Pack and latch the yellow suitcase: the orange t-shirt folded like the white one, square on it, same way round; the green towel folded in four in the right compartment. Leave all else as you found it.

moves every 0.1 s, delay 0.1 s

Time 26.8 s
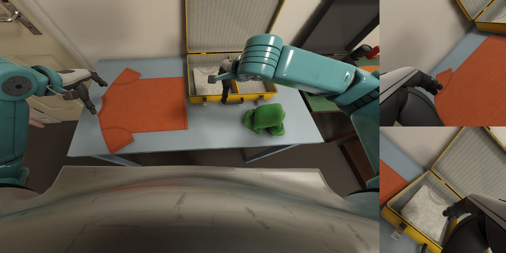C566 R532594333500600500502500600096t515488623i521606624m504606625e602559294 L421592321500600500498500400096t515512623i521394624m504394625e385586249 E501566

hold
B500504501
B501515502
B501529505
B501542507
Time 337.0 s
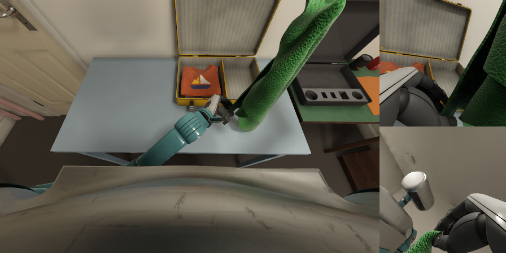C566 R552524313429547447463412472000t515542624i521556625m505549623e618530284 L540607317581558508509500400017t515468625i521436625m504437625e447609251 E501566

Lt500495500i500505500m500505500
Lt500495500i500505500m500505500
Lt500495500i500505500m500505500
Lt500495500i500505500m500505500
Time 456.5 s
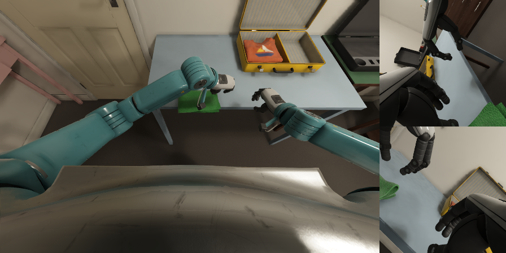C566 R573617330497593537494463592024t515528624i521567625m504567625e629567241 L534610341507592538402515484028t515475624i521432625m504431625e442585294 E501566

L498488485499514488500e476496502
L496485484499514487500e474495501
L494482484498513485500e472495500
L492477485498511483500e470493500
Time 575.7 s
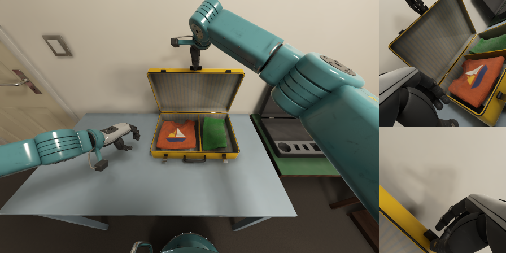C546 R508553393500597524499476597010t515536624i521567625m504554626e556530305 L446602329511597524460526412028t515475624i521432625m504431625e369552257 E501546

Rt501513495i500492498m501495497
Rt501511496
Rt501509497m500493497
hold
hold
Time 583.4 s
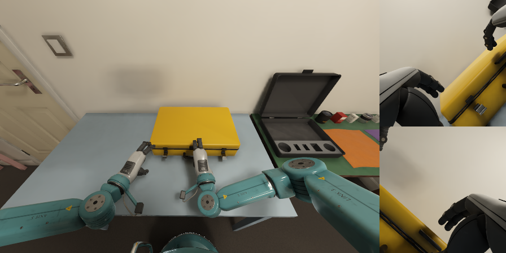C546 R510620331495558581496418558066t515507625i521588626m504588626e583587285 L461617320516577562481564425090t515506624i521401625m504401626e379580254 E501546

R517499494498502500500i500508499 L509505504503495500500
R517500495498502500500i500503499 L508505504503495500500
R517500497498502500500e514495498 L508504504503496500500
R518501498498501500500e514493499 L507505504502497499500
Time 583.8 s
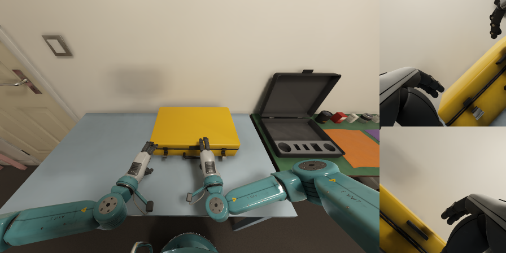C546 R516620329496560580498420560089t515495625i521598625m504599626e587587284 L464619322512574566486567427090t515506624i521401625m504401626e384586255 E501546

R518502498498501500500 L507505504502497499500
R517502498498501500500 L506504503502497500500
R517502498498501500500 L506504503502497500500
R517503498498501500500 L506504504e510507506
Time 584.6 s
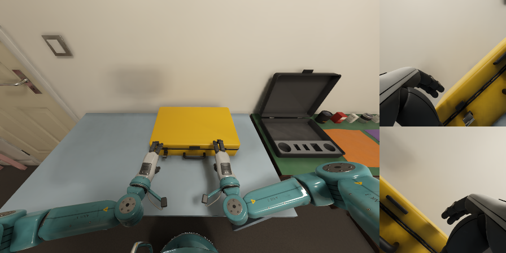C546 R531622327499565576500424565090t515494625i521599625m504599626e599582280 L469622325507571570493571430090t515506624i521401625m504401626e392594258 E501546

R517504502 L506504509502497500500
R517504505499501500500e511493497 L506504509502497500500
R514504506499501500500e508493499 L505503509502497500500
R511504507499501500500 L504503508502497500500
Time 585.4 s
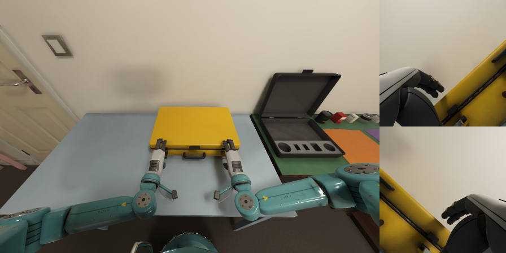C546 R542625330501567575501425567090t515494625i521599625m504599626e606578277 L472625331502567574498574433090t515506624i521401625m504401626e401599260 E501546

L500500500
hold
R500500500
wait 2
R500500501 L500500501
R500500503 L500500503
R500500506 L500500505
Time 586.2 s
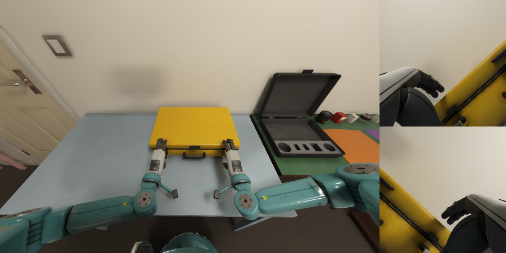C546 R542625330501567574501426567090t515494625i521599625m504599626e606578277 L472625332502567574498574433090t515506624i521401625m504401626e401599261 E501546

R500500507 L500500507
R500499508 L500499509
R500499509499500500500 L500498510499500500500
R500497508496500500500 L500496508496499500500
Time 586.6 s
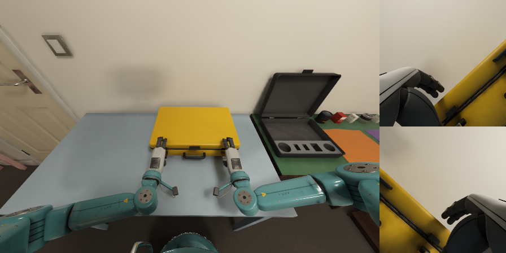C546 R542625333501567574501425567090t515494625i521599625m504599626e606578278 L473625335502567574498574433090t515506624i521401625m504401626e401599262 E501546

R500495506492500500500 L500495506493499500500
R500493505491500500500 L500494505491500500500
R500494505490500500500e504486505 L500494505490500500500
R500496505490500500500t500501499e503487506 L500496505490500500500
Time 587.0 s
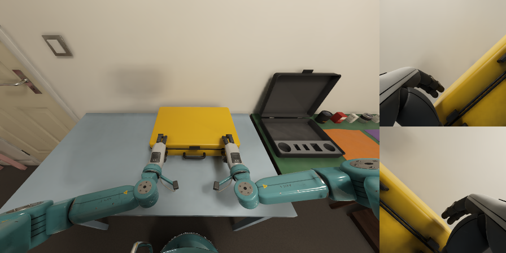C546 R542623336501574567501433574090t515493625i521599625m504599626e608573279 L472623337501574567498567426091t515507624i521401625m504401626e401597265 E501546

R500497505490500500500 L500497505490500500500
R500498505491500500500 L500498505490500500500t500499501e499493511
R500498505491500500500t499501500 L500498505491500500500e500492511
R500498505490500500500 L500498506491500500500t501498501
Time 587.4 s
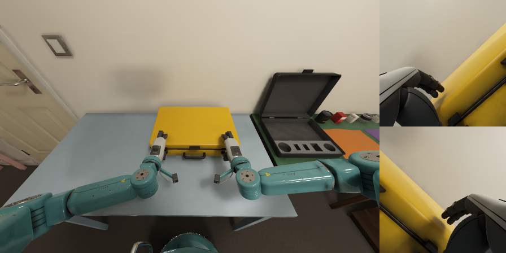C546 R542622337501583556502444583090t515494624i521599625m504599626e609569281 L473622339501583556498556417091t515507624i521401625m504401626e401594269 E501546

R500499505490500500500 L500499506490500500500t501497500
R501499506491500500500 L500499505490500500500
R501499505491500500500t500501501 L500499505491500500500t500497500
R500499505491500500500 L500500504492500500500
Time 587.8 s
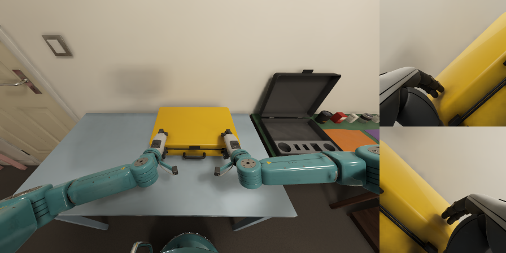C546 R542622339501589545502455589090t515494624i521599625m504599626e609566282 L473622340501589545498545411089t516505625i521401625m504401626e402593272 E501546

R500500504492500500500 L500500504493500500500t500499500
R500500503494500501500 L500500503494500500500
R500501502496500500500 L500501502495500500500m501501500
R500502502498500500500m501500500
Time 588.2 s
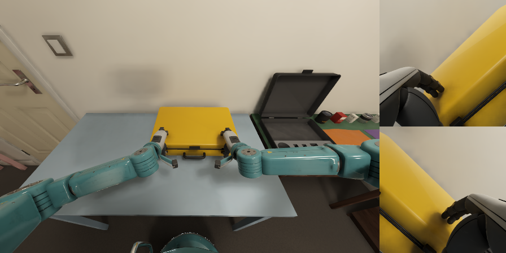C546 R542622340500593535502465593090t515494625i521599625m504600625e610563283 L473622342501593536498536407089t516504624i521401625m504400625e403591275 E501546

Lt499500500
Rm501499500 L500503501
Rt501501500 Lt499501500
hold
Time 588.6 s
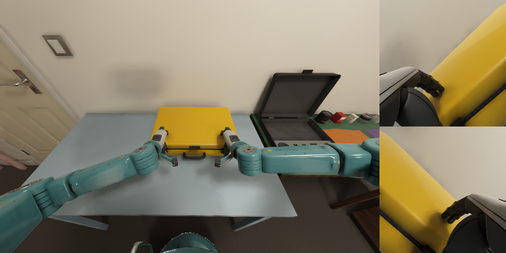C546 R542622340501594534502466594090t515494625i521599625m504600625e610563284 L473622342501594535498535406090t515505624i521401625m504400625e403591276 E501546

R500503500499500500500 Lm501502500
R500504500498500500500 L500504500498500500500
Rm500498500 L500505500
R500505500498500500500 L500506501498500500500
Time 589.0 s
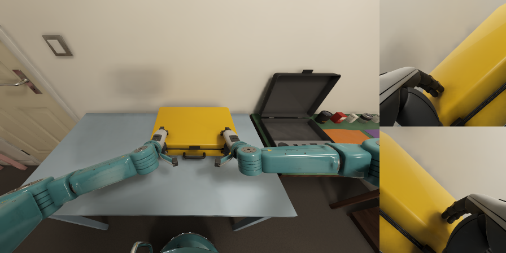C546 R542622340501594534502466594090t515495624i521599625m504601625e610563284 L473622342501594534498534406091t515506624i521401625m504400625e403591276 E501546

R500506500m500497501 L500507501497500500500m500503501
R500507500497500500500i500500501 L500507500
L500508500
Rt500499500i500499501m501496502 Lm501504502
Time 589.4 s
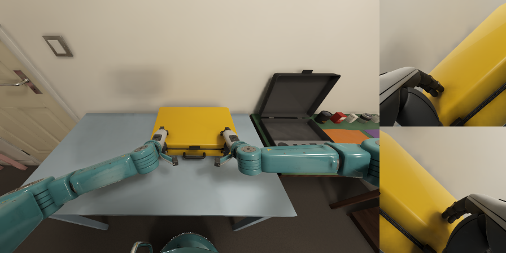C546 R542622341501594533502467594091t515495624i521601626m504601624e609563284 L473622342501594534499534406091t515506624i521400625m504399624e403591276 E501546

Rm501495502 Lt501500500
Ri500498500 Lm501505502
Ri501499499m501495501
Rt500503500i500499499 L499508501496501500500t500497500i500503500
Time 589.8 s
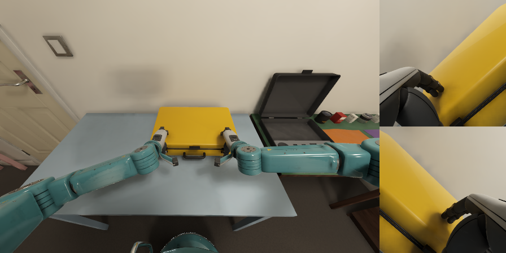C546 R542622341501594534502466594091t515494624i521600626m504601625e609563284 L473622342501594534499534406091t515506624i521400625m504399625e403591276 E501546

R500507502t500508500i500494500m500491500 L499507502t500491500i500509500m500509500
R500506503496499500500t500512500i500489500m500487500e499496503 L500507504t500489500i500512500m500513500
R500506504t499500500i500496501m500492501e499495503 L500507504495500500500t500502500i500506500
R501506503496500500500t500508501i500494501m500497501 L500507503i500506500m500506501
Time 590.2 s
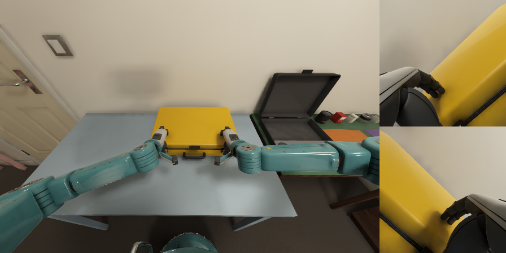C546 R542621342501594533502467594078t515502625i521594625m504597624e609562284 L473621343501594534498534406077t515498624i521407625m504404624e403591276 E501546

R501506502496500500500t501522500i499485501m501490501 L500507502m500506501
R500506504496500500500t502535496i499477499m500487500 L499507503496500500500t500502500m500506501
R500506504496500500500 L499507504m500506501
R501507504496500500500t502529495i500478498m501487499 L499507504496500500500m500506501
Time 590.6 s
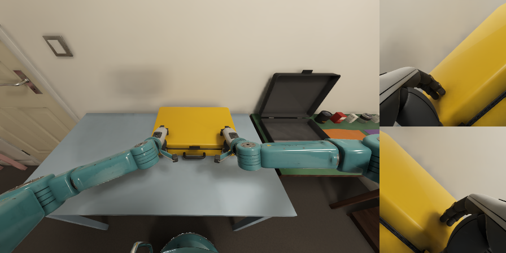C546 R542621343500595532502468595066t515510625i520589626m504592625e609561285 L473621344501595532498532405081t515505624i521410625m504407624e404590278 E501546

R501508504496500500500i500479498m501488499 L500507503496500500500t500493501i500506501m500503501
Rt502519497i500483499 Lt500480501i500514500m500507500
R501509502t501512498i500488499m500494500 Lt501469500i500521499m501511500
Rt501508499i500492500m500497501 Lt501470499i500523498m501512500
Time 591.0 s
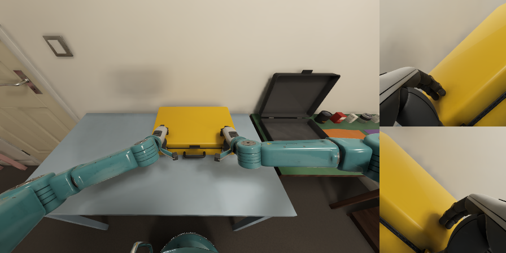C546 R542620343500595531502469595056t515514625i520584625m504585624e609560286 L473621345501595531498531405069t515495625i521413625m504410625e404590278 E501546

Rt501505499i501494500m500498501 Lt502471497i500523497m501512499
Rt501503500i501496500m500499501 Lt502474496i499522497m500510499
Rt501502500i501497500 Lt502477497i499519498
Rt500501500m500500501 Lt501483498i500515499m500505500
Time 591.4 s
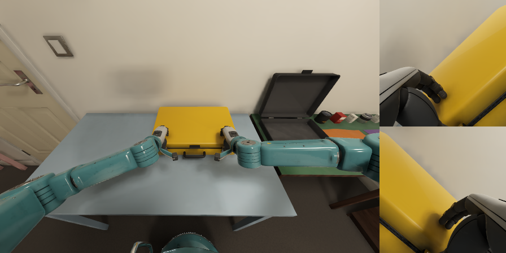C545 R542620344500595531502469595057t515512624i521583625m505584624e609560286 L473620345502595532498532405057t515490625i521419625m504417624e404590279 E501546

Rt500501500i500498500 Lt501490499i500510499m500502500
R501508500t500499500i501500500m499502501 L498509501t501492500i500507500m500500501
R501505498498500500500t500493501i500506501m499507502 L499506499497500501500t501501500i500497501m500493501
R501501497t500486500i500512500m500511501 L499503497498500501500t500510500i500489501m500487501
R501498496500500500500t500486500i500513500m500512501 L499499496499500501500t500514499i500486500m500485501
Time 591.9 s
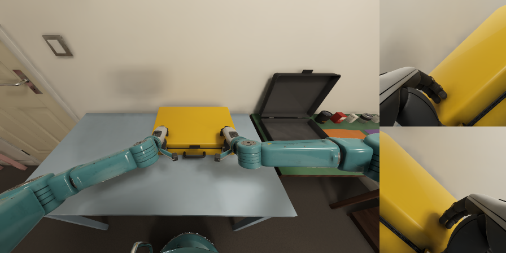C546 R542620342500595531502469595066t515507625i521588626m504588625e609560285 L473620344501595531498531405060t515491625i521418626m504414625e404590278 E501546

R502493494m500509500 L498494494500500501500t500512499i500484499e496496501
R503489489501500500500m500504500 L496489490501500500500e493495499
R505488487 L494488488501500500500i500497500e492496497
R506488487502500500500 L494489487501500500500e492497495
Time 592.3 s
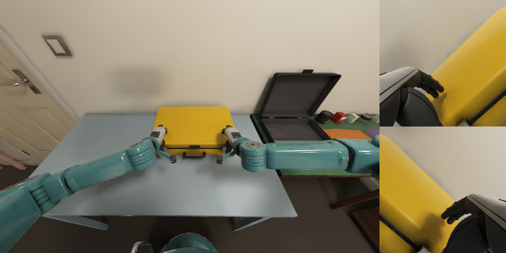C546 R543617339500595532502468595088t515496625i521599626m504599625e611559283 L472617340501595532498532405088t515504625i521400625m504402626e402589277 E501546

R506488487 L494489487502500500500e493497495
R505488487502500500500 L495488487e493497496
R504491490 L496491490501500500500e495497498
hold
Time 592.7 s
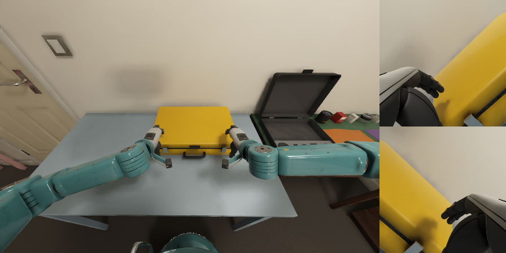C546 R545612333500594534502466594088t515496625i521599626m504599625e615557280 L469612335501594534498534406088t515505624i521401626m504402625e398587275 E501546

R501500499 L500499499
hold
L500500500
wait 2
R500501500
L500501500
R500501500
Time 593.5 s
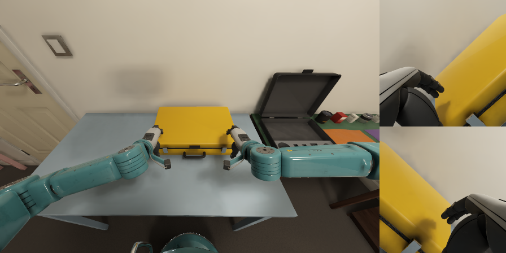C546 R546611333500594534502466594088t515496625i521599626m504599625e616557279 L469611335501594534498534406088t515505624i521401626m504402625e398587275 E501546

L500501500
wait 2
R503498499 L496498499500501500500
R507495497500498500500 L491495498500502500500
R512491494499497500500 L484491496499504500500
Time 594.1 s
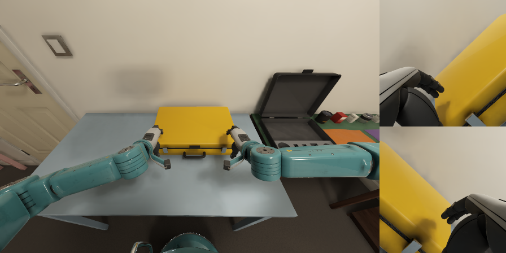C546 R546611332500594534502466594088t515496625i521599626m504599625e616557279 L468611334501594534497534406088t515505624i521401626m504402625e397587275 E501546

R517488492499496499500 L480488494499506500500
R521485492499495500500 L475485493499508500500
R523484491499494500500 L471484493499508500500
R524483490499494500500 L470483492499509500500
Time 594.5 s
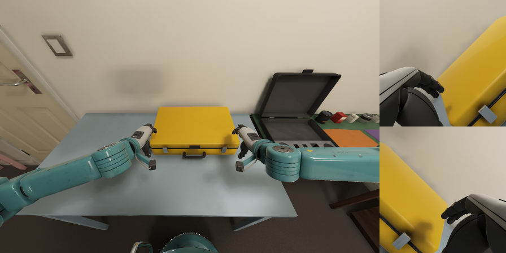C546 R552607329499594533496467594088t515496625i521599626m504599625e623552271 L461607332504594533490533406088t515505624i521401626m504402625e387580270 E501546

R524483489499494500500 L471483492499509500500
R522484490499495500500 L473484493499508500500
R519487492499495500500 L476487494499506500500
R514490494499496500500 L482490496499505500500
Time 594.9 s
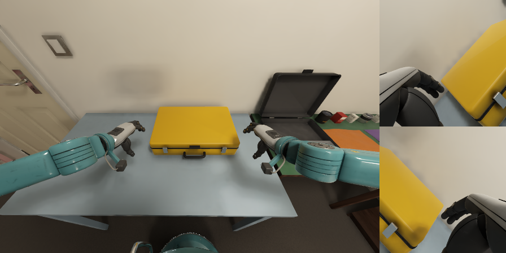C546 R562599325496595532488468594088t515496625i521599626m504599625e632546255 L449600329507595531478532408088t515505624i521401626m504402625e373565259 E501546

R510493496 L488493497499504500500
R505496498500499500500 L494496499
R502499500
hold
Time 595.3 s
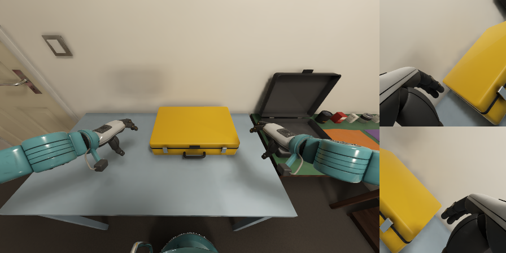C546 R566596323495595531484469594088t515496625i521599626m504599625e634544247 L443596328509595530473531409088t515505624i521401626m504402625e369556253 E501546

L500501500
hold
hold
L500500500
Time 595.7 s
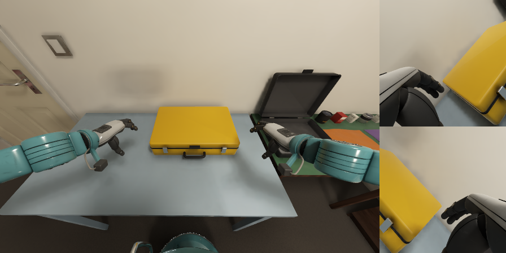C546 R566596323495595531484469594088t515496625i521599626m504599625e634544247 L443596328509595530473531409088t515505624i521401626m504402625e369556253 E501546

hold
hold
hold
hold
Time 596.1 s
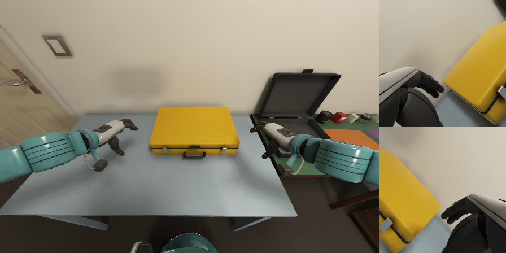C546 R566596323495595531484469594088t515496625i521599626m504599625e634544247 L443596328509595529473531409088t515505624i521401626m504402625e369556253 E501546

done
